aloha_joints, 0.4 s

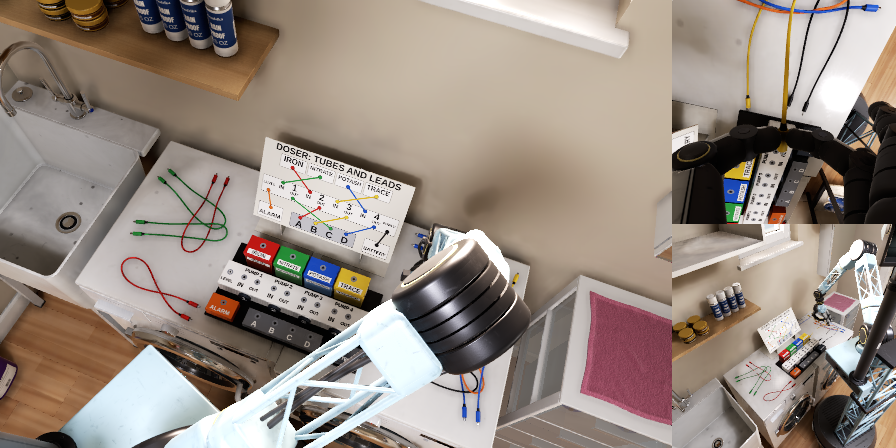R joints 27 47 25 109 144 -37 -10, 658 -84 218, -9 -3 -100, -84 -54 9, 3, tips 0 -15 158, 30 99 174, 0 12 161, -30 98 174. Torso joints 768. Base. Camera 169 -161 1401, 39 28 -88, 64 -76 5
[0.467, 0.828, 0.444, 1.901, 2.512, -0.649, -0.167, 0.02, 0.000, -0.015, 0.158, 0.030, 0.099, 0.174, 0.000, 0.012, 0.161, -0.030, 0.098, 0.174, 0.768, 0.000, 0.000, 0.000]

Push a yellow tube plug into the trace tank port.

[0.552, 0.759, 0.579, 1.872, 2.531, -0.800, -0.224, 0.00, 0.000, 0.000, 0.148, 0.030, 0.096, 0.175, 0.000, -0.012, 0.144, -0.030, 0.096, 0.176, 0.769, 0.000, 0.000, 0.000]
